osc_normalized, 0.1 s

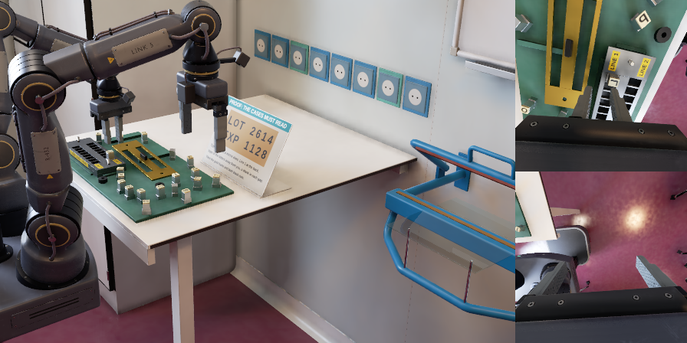R 294 -421 338, 0 0 -100, 0 -100 0, 110. L 412 258 90, 0 0 -100, -99 -13 0, 28. Base. Camera -364 -1476 818, 55 73 -41, 80 -60 1

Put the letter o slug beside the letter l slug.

[0.000, 0.000, 0.000, 0.000, 0.000, 0.000, -1.00, 0.126, 0.082, 0.000, 0.000, 0.001, 0.206, 0.49, 0.000, 0.000, 0.000]
